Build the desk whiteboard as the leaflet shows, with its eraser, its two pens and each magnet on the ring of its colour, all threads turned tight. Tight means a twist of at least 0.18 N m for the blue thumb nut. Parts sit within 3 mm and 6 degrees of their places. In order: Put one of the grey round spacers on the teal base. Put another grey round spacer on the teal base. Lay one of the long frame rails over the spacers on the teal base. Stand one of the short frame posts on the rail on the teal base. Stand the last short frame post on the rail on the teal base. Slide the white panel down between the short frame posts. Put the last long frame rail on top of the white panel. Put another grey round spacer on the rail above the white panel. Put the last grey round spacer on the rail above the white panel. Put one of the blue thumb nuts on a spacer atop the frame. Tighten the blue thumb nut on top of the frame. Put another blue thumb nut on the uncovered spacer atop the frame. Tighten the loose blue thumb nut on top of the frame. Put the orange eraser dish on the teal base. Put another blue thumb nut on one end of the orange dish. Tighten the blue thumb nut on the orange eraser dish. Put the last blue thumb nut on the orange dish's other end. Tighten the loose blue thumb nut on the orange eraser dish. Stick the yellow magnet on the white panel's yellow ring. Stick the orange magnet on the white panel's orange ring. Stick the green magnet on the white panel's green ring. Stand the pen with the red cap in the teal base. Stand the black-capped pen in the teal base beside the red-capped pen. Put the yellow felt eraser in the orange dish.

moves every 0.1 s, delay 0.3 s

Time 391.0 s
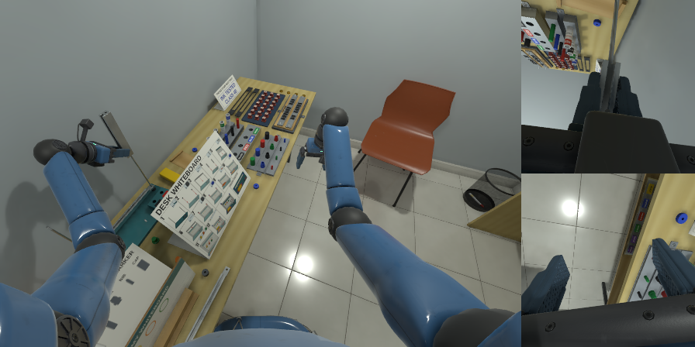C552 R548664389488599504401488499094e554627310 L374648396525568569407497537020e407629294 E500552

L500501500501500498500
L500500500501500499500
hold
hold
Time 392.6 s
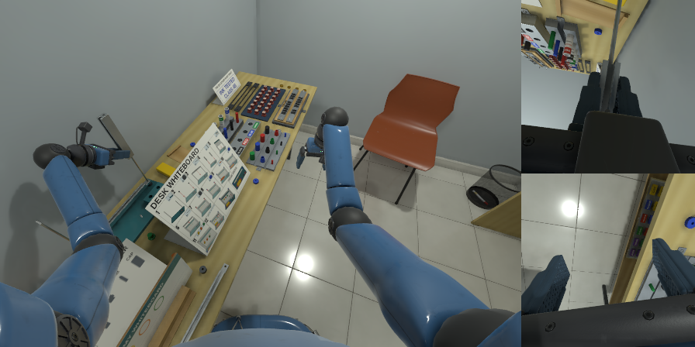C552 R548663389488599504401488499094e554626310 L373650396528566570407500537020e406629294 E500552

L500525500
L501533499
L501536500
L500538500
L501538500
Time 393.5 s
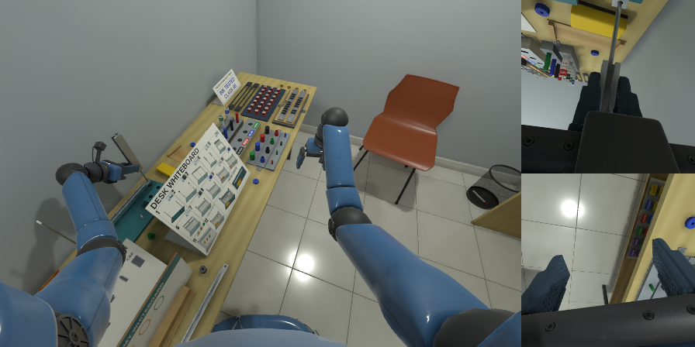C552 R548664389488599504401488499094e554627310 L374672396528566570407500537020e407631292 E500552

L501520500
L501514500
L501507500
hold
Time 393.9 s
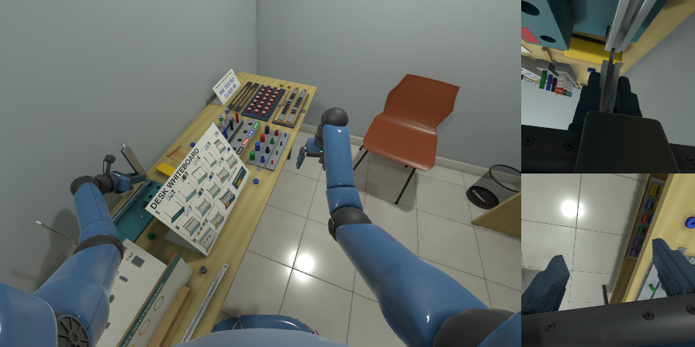C552 R548664389488599504401488499094e554627309 L374687396528566570407500537020e406629294 E500552

hold
L501500500499501500510
L501500500499501500508
hold
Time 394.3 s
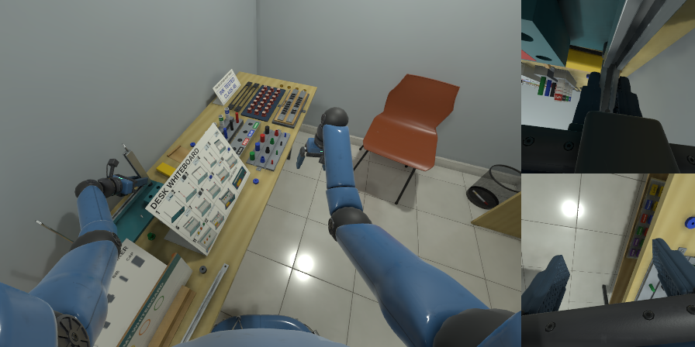C552 R548664389488599504401488499094e554627310 L374691396528566570407500537020e405627295 E500552

L500499500
hold
hold
hold
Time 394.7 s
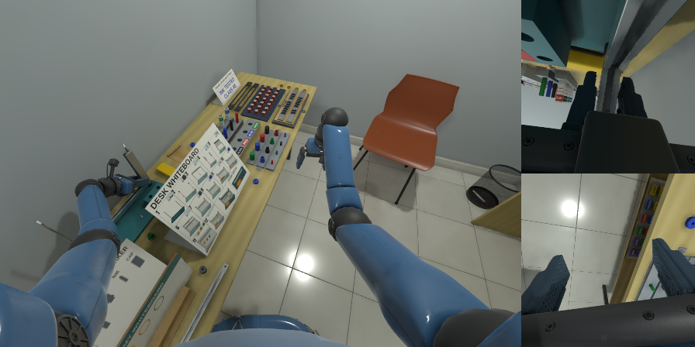C552 R548664389488599504401488499094e554627309 L374692396528566569407500537028e404626296 E500552

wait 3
L497491490
L493481480
L491479477
L493481479
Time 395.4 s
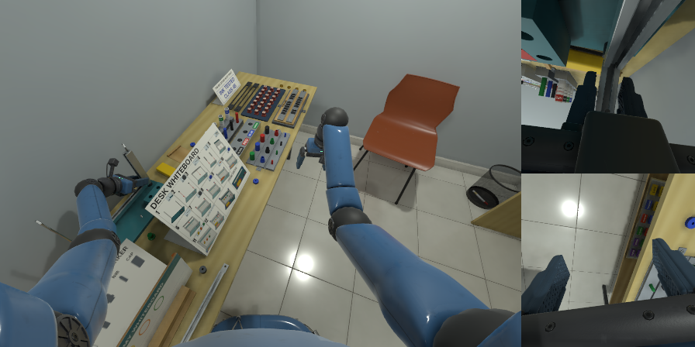C552 R548664389488599504401488499094e554627309 L374691396528566569407500537028e404626296 E500552

L499487481499502498500
L507493482498504496500
L516498482497508494500
L523502482495512492500
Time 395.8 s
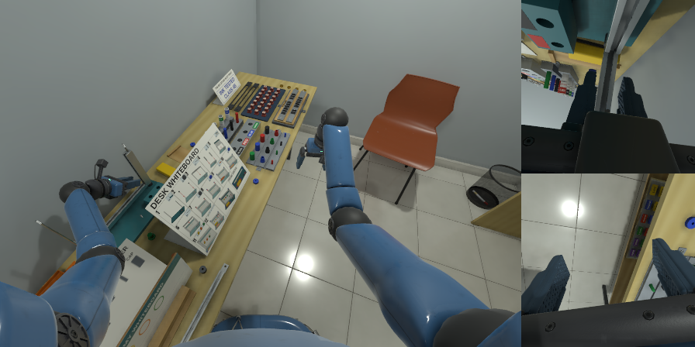C552 R548664389488599504401488499094e554627310 L370683387528566569407500537028e407634287 E500552

L527503483495514492500
L530502485496515491500
L531500488498517492500
L531498491499518493500
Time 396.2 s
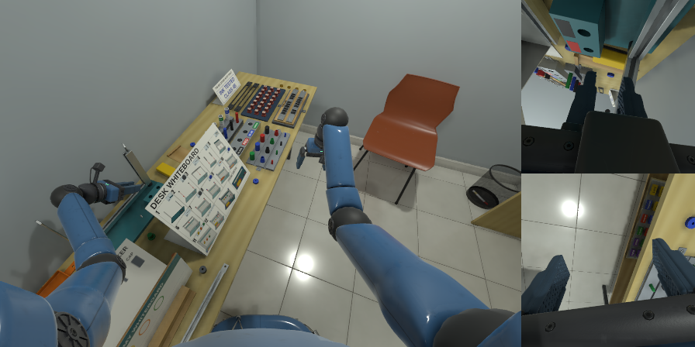C552 R548664389488599504401488499094e554627309 L376682379541567562413510547028e407636285 E500552

L530497494500518494500
L529494499502518496500
L528491504504518498500
L527489509505518500500
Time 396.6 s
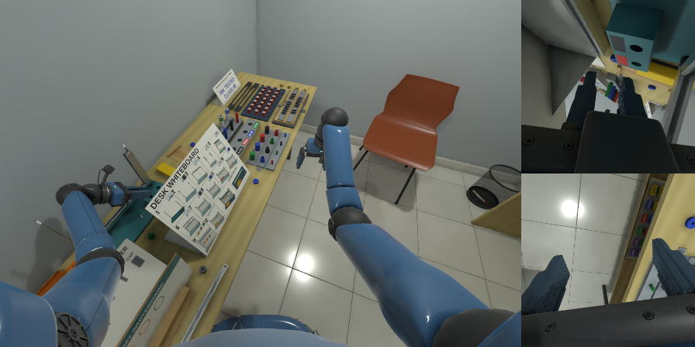C552 R548664389488599504401488499094e554627310 L388682374560564549426520564028e406634287 E500552

L526488515506517503500
L524488519507516506500
L522488523507515509500
L521488526507514510500
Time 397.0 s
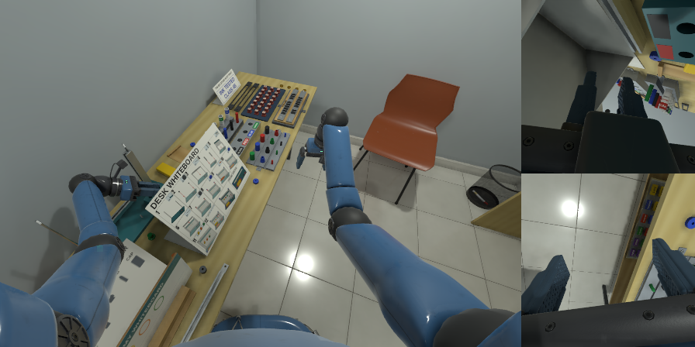C552 R548664389488599504401488499094e554627310 L402679375575559530451520585028e406628295 E500552

L520488527508512511500
L519489528509511512500
L518489529509510512500
L517489529509510513500
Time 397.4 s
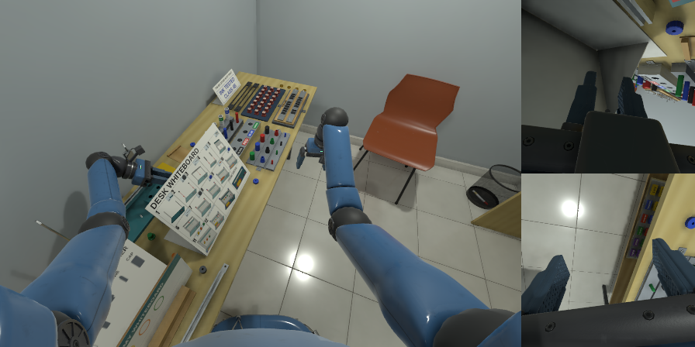C552 R548664389488599504401488499094e554627309 L411674383574564520468507594028e409620306 E500552

L516490528510509513500
L515491528511508513500
L514491528511508513500
L513492527512508512500
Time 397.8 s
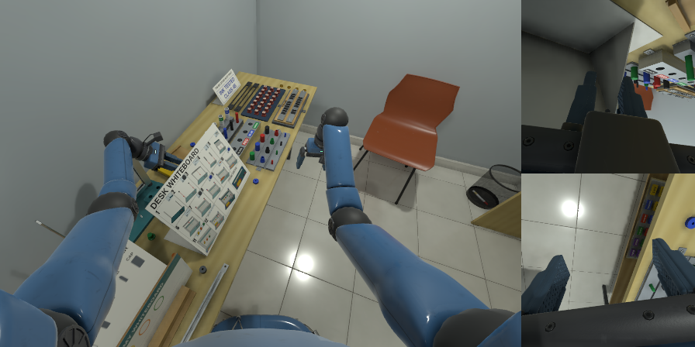C552 R548664389488599504401488499094e554627309 L420670396565574517485490598028e415613314 E500552

L512493525512507511500
L511494522511507510500
L508495519510506509500
L506496516509505508500
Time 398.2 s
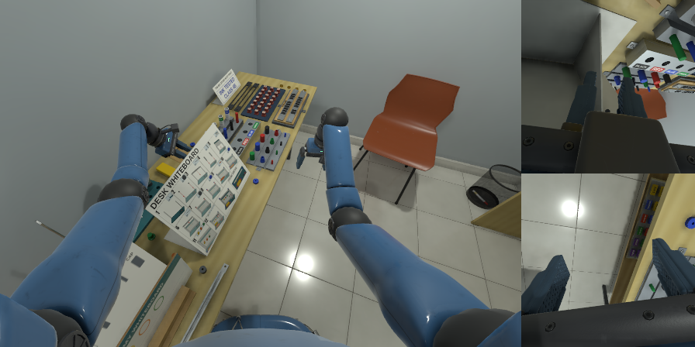C552 R548664389488599504401488499094e554627309 L426666408552582522502473596028e421609320 E500552

L505496513508504506500
L504497509506502504500
L502499505503501502500
hold
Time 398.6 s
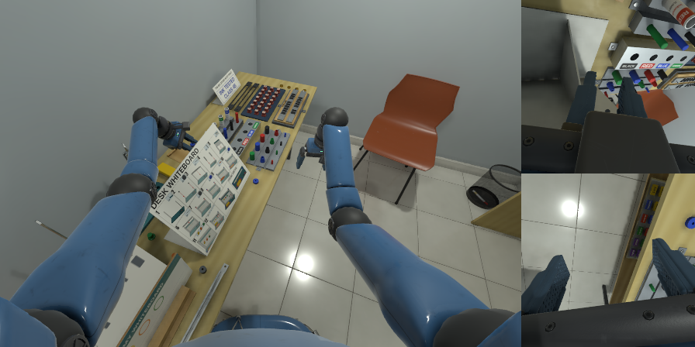C552 R548664389488599504401488499094e554627309 L431663418542585532518458589028e426607322 E500552

hold
hold
R500498500 L500498499
R500493500e500493500 L500493499e500495499
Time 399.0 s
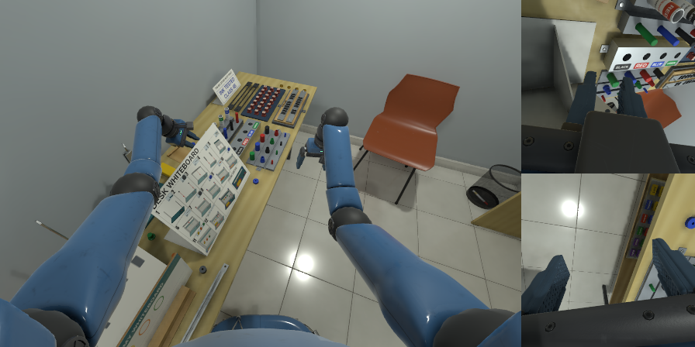C552 R548664389488599504401488499094e554627309 L432663421539585536522453586028e427607322 E500552

R500485500e500485500 L500485500e500486500
R500478500e500480500 L500478500e500481500
R500474499e500479501 L500474499e500481499
R500476499e500479500 L500476499e500481499
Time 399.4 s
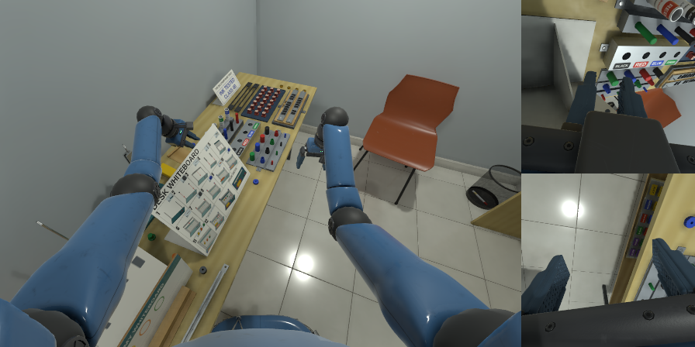C552 R548663389488599504401488499094e554627309 L432663421539585536521454586028e427609322 E500552

R500479499e500480500 L500479499e500480500
R500480500e500480500 L500481500e500480500
R500480500e500480500 L500480500e500480500
R500480500e500480500 L500479500e500480500
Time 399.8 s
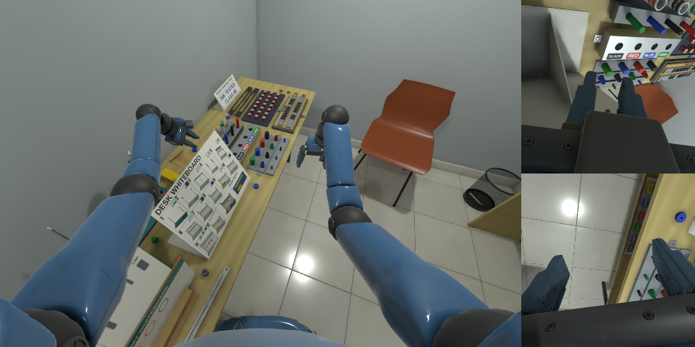C552 R548662389488599504401488499094e554626310 L432661421539585536521453586028e427608322 E500552

R500481499e500481500 L500481499e500481500
R500481499e500481500 L500482499e500481500
R500481500e500480500 L500481499e500481500
R500483500e500480499 L500482500e500480500
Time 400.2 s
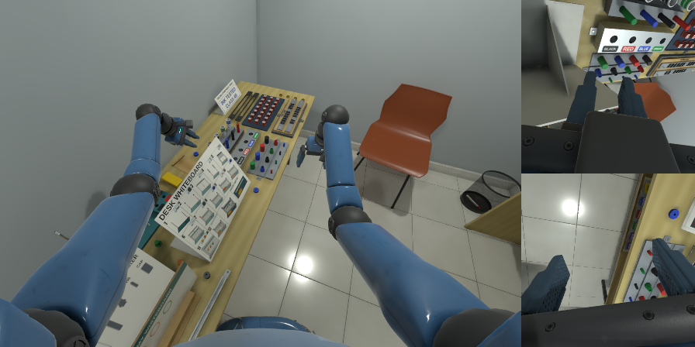C552 R548662389488599504401488499094e554627310 L432661421539585536521454586028e427609322 E500552

R500487500e500482498 L500487500e500480500
hold
L500498500
hold
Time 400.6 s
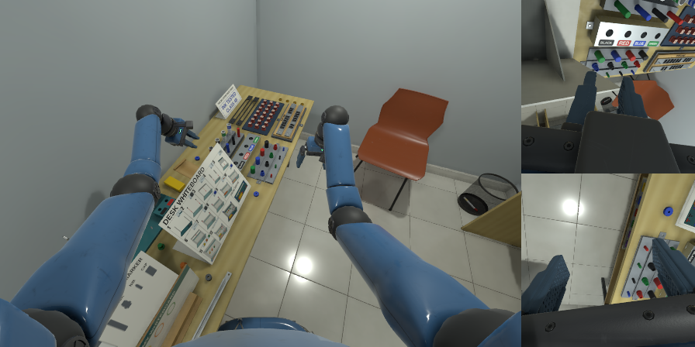C552 R548663389488599504401488499094e554627310 L432662421539585536521454586028e427609322 E500552

R500498500
hold
L499500499
L492504495502504502500
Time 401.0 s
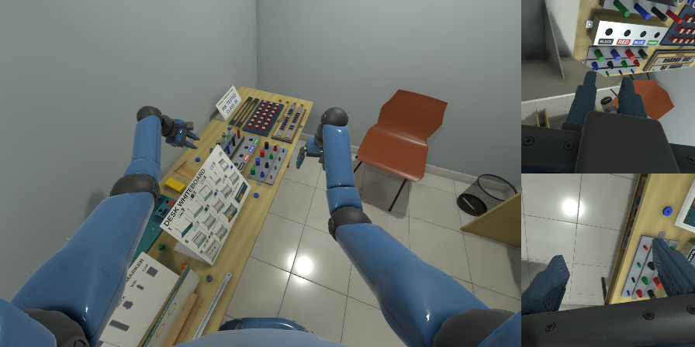C552 R548664389488599504401488499094e554626310 L432663421539585536521454586028e427608322 E500552

L484510490503508504540
L478515486505511505540
L475518484507513506540
L478518485508513507540
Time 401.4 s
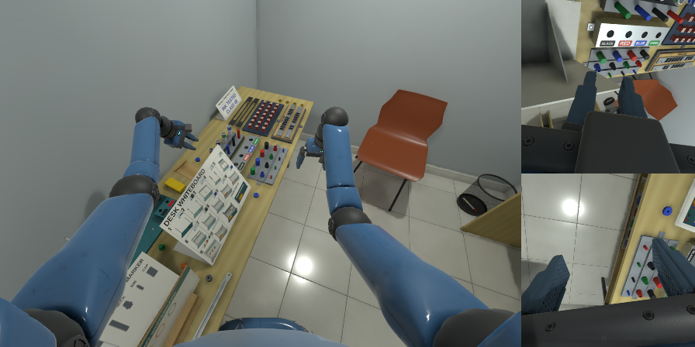C552 R548663389488599504401488499094e554626310 L430664420539585536526453584028e426608321 E500552

L482517486509513508540
L486517487509514508529
L490516488509513508500
L492516489509513509500
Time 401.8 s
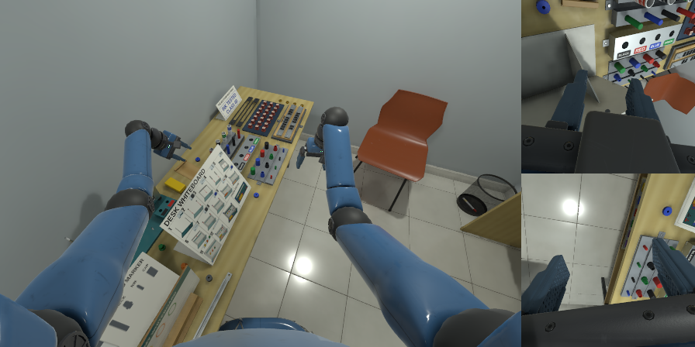C552 R548663389488599504401488499094e554626309 L420672413538585538546448572053e423615316 E500552

L492517488509513509500
L493518487509513509500
L494518486508512509500
L494518485508512510500
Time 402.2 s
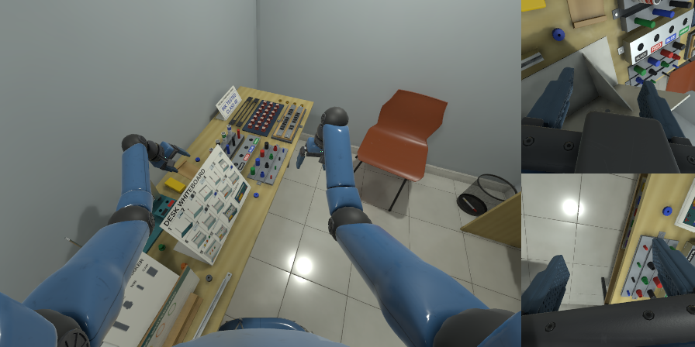C552 R548663389488599504401488499094e554626310 L415679408535584542566446552075e422623309 E500552

L494519484508512510500
L494520482507513510500
L493519481507513511500
L493520479506512512500
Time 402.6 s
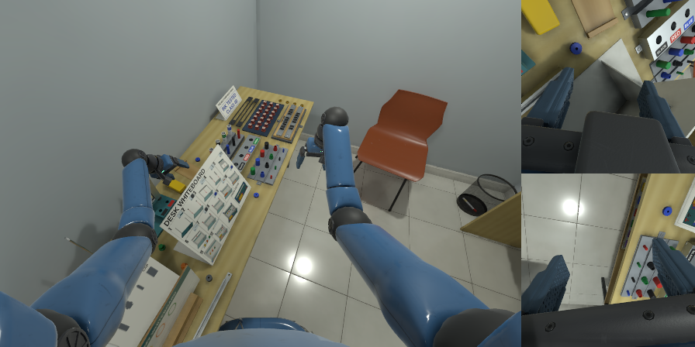C552 R548663389488599504401488499094e554626310 L412688402531583547582452531075e423631301 E500552

L493521477505512512500
L493520477505513512500
L494519477505513511500
L495519478504513511500
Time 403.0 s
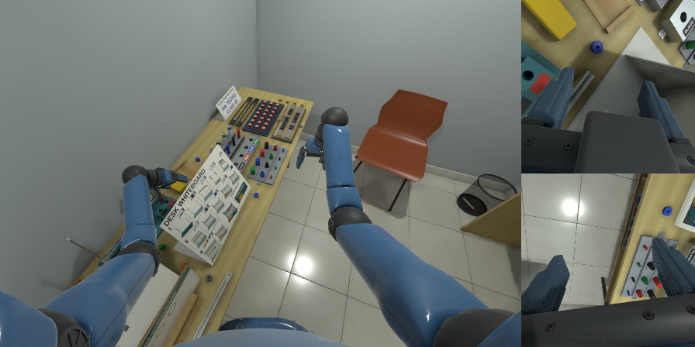C552 R548663389488599504401488499094e554626309 L410696394527583549592462513075e425638292 E500552

L497518479503513512500
L500517482502513511500
L502515484502512510500
L504513487502511508500
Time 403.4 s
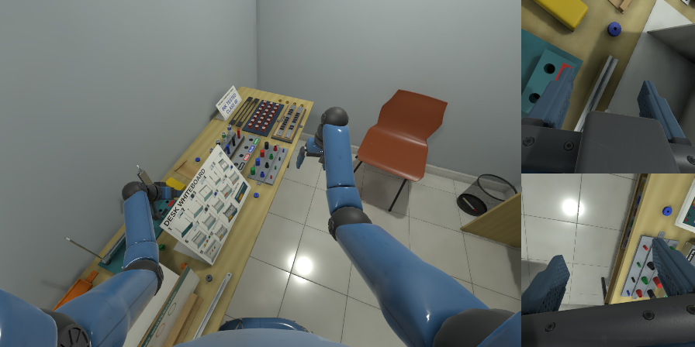C552 R548663389488599504401488499094e554626310 L407705383522584550598481489075e427644283 E500552

L506511490501510506500
L505507494500508505500
L504505496500506504500
L503503498501503502500
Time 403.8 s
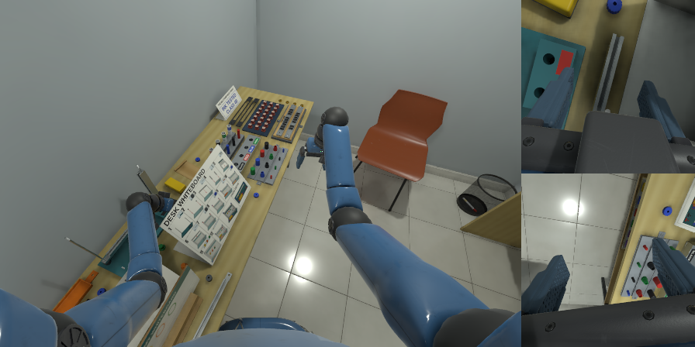C552 R548663389488599504401488499094e554626310 L408712377519585549595496471075e430647277 E500552

hold
L500500500500500500500
hold
L500500499500500500465
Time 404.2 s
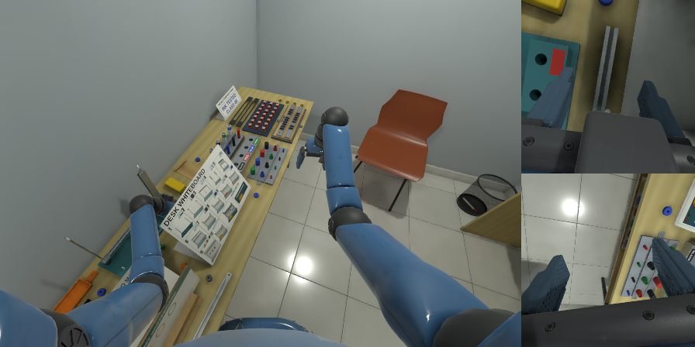C552 R548663389488599504401488499094e554626309 L409714375518586548593500464075e431648275 E500552

L499508497503500499500
L498518495507500497500
L496524493510500496500
L496526493511500496500
L497525495508500497500
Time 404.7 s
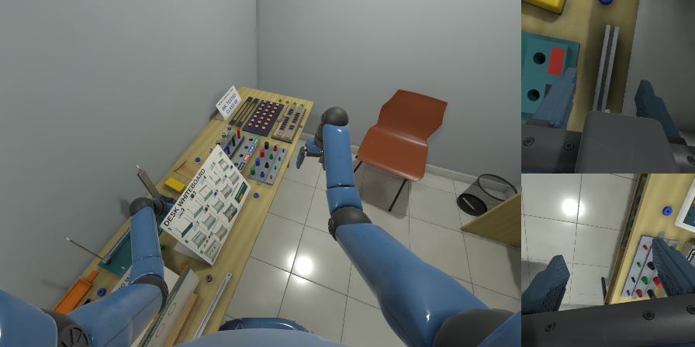C552 R548663389488599504401488499094e554626309 L409717374520584551593500463061e431648275 E500552

L498523497
L500519499
L500515499500500500500
L500507500
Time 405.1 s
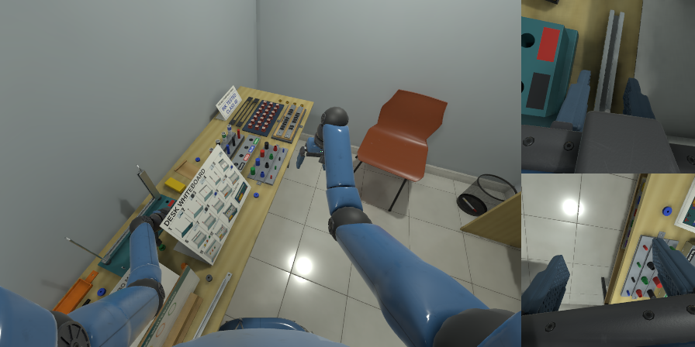C552 R548663389488599504401488499094e554626310 L408727372524576561593500463040e429648273 E500552

L500501500
hold
hold
L500500500500500500470
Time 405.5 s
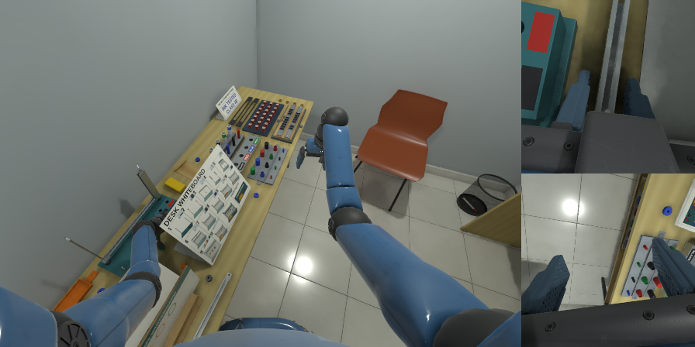C552 R548663389488599504401488499094e554626309 L408733372524575561593500463040e427646277 E500552

hold
hold
hold
hold
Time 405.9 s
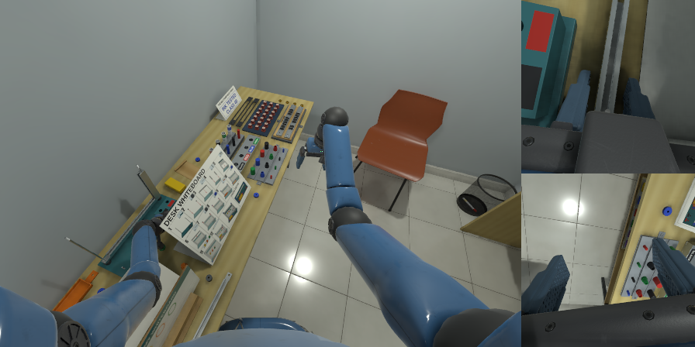C552 R548663389488599504401488499094e554626310 L408733372524575561593500463038e427646277 E500552

hold
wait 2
L500485500
L499471499
L495463497498501501500
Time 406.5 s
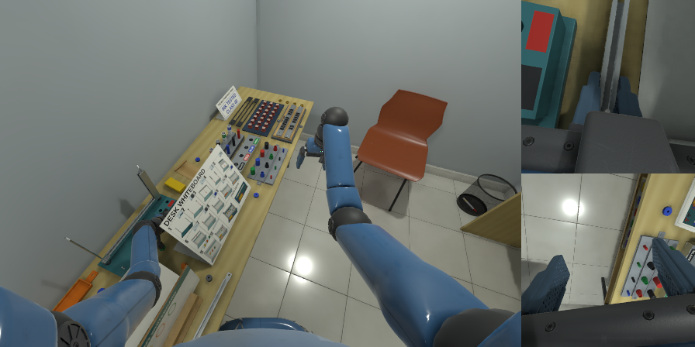C552 R548663389488599504401488499094e554626310 L408733372524575561593500463020e427646277 E500552

L488461494495501502500
L480463490491502504500
L474467485487503506500
L473470483485503508500
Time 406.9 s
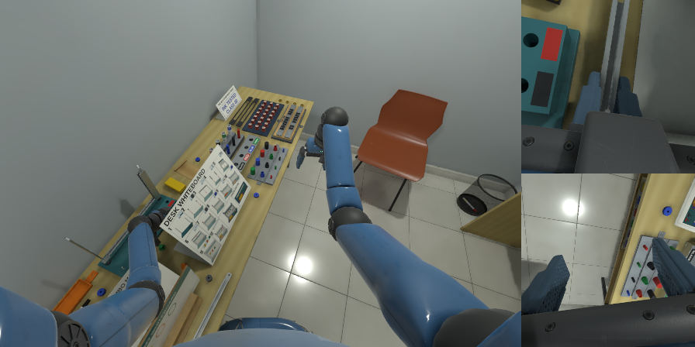C552 R548663389488599504401488499094e554626309 L407726371524576560593500463020e430649271 E500552

L476472481484503509500
L480471480484503510500
L484469481485503511500
L489466482486502512500
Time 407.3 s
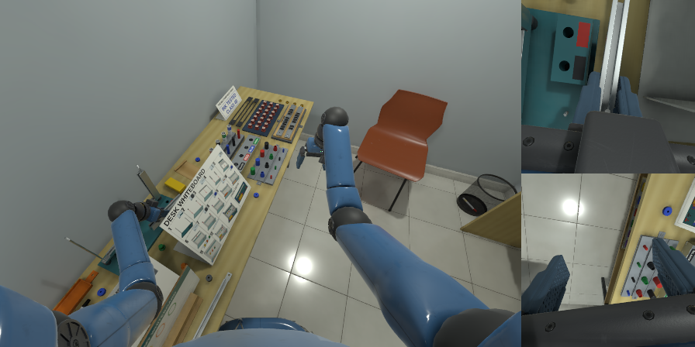C552 R548663389488599504401488499094e554626310 L398710366519586547592501460020e428648272 E500552

L494464483487500513500
L499465484489498514500
L504469484491498514500
L509477483492498512500
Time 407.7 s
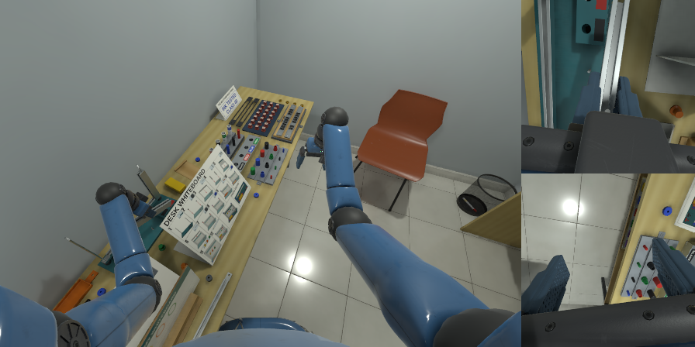C552 R548663389488599504401488499094e554626310 L390695357504597523589507455020e427647275 E500552

L511484484493499510500
L510489487495500508500
L508493490496500506500
L504496494497500504500
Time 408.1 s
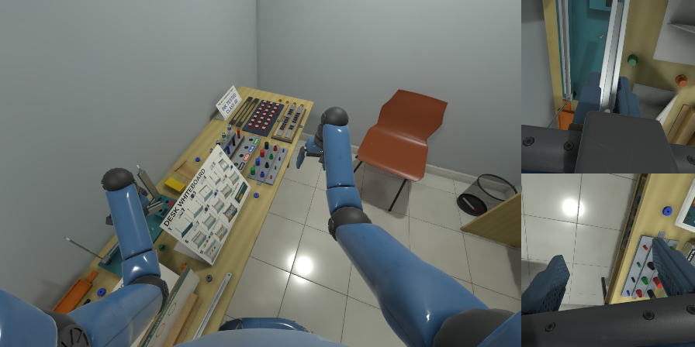C552 R548663389488599504401488499094e554626309 L391682349483598508588519457020e432648274 E500552

L501498498
hold
hold
B501499501
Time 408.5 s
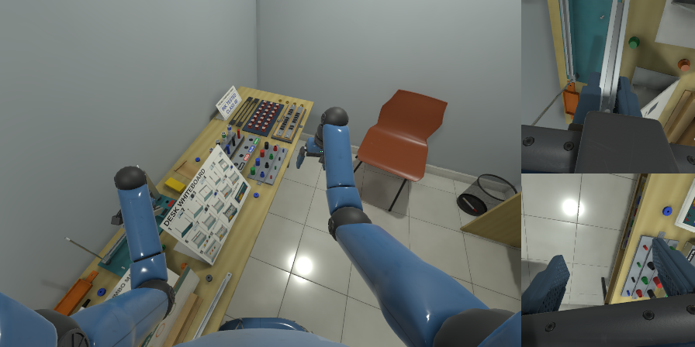C552 R548663389488599504401488499094e554626310 L394679345473596502586525456020e435649273 E500552

B503498503
L501499500 B505495505
B508493508
B511491511
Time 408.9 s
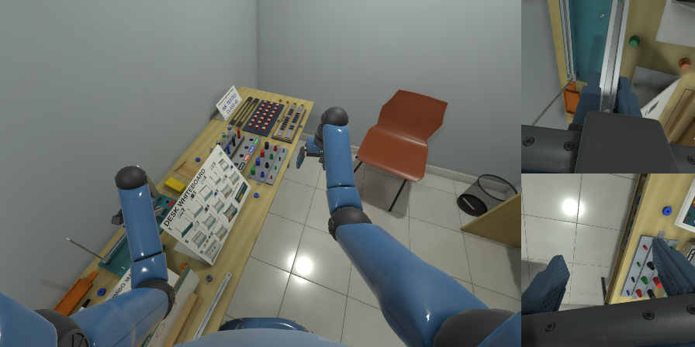C552 R548663389488599504401488499094e554626309 L394679345473596502586525455020e435649273 E500552

B514489514
B516486517
B518484519
B521483521
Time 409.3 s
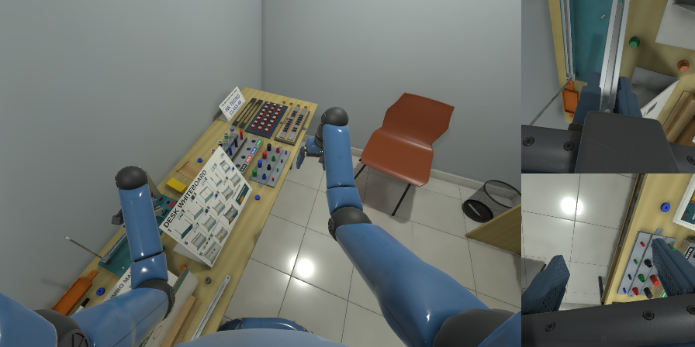C552 R548663389488599504401488499094e554627310 L394679345473596502586525455020e435649273 E500552

B523482524
B525480526
B527478528
B529476530
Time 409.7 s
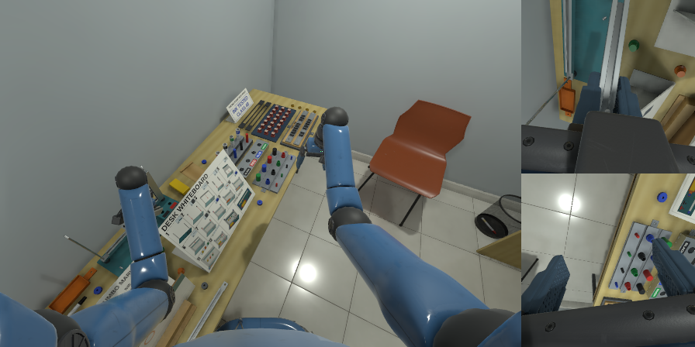C552 R548663389488599504401488499094e554627308 L394679345473596502586525455020e434649273 E500552

B530475531
B531474532
B533473534
B534473535
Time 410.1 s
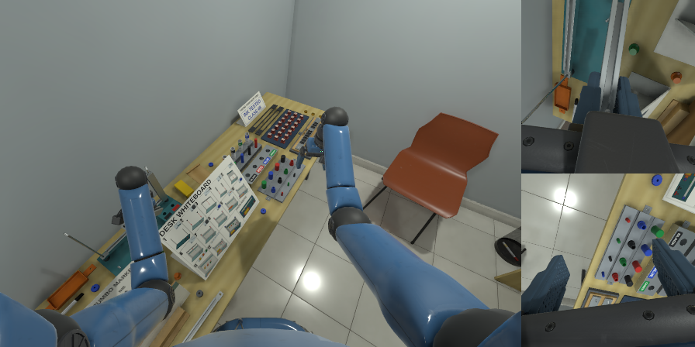C552 R548663389488599504401488499094e554626310 L394679345473596502586525455020e435649273 E500552

B535473536
B535472536
B536471537
B536471537
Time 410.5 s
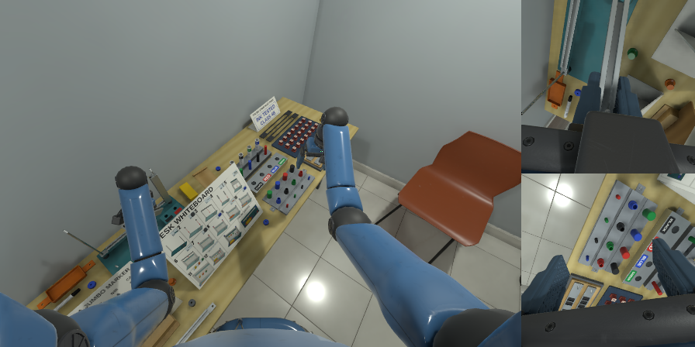C552 R548663389488599504401488499094e554626310 L394679345473596502586525455020e435649273 E500552

B536471536
B535472536
B534472536
B533473535
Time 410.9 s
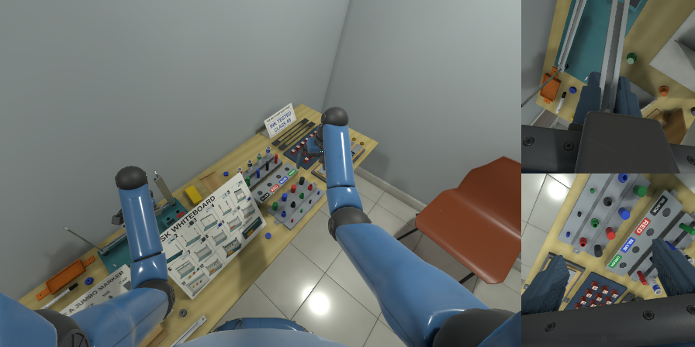C552 R548663389488599504401488499094e554626310 L394679345473596502586525455020e435649273 E500552

B533473534
B532475532
B530476531
B528477529
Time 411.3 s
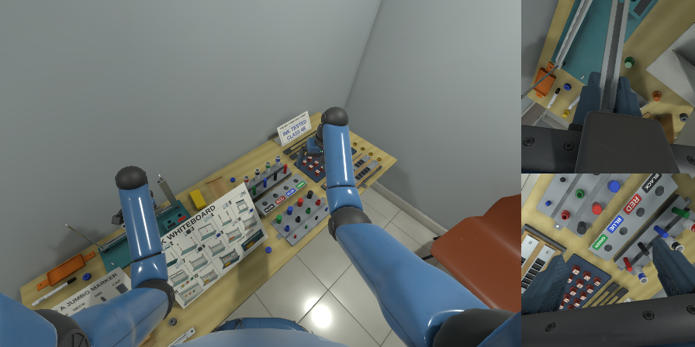C552 R548663389488599504401488499094e554626309 L394679345473596502586525455020e435649273 E500552

B527478528
B525480526
B523481524
B520483521
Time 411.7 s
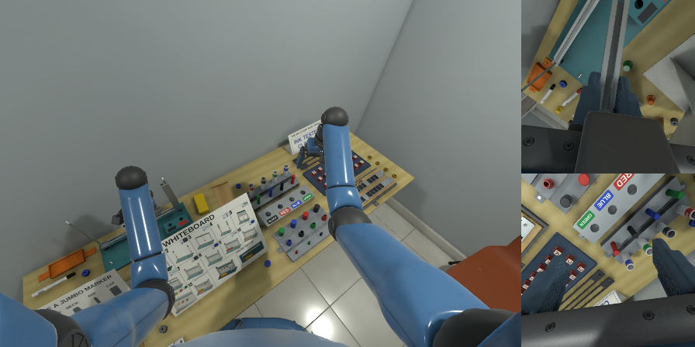C552 R548663389488599504401488499094e554626309 L394679345473596502586525455020e435649272 E500552

B518485518
B515487516
B513489514
B510491511
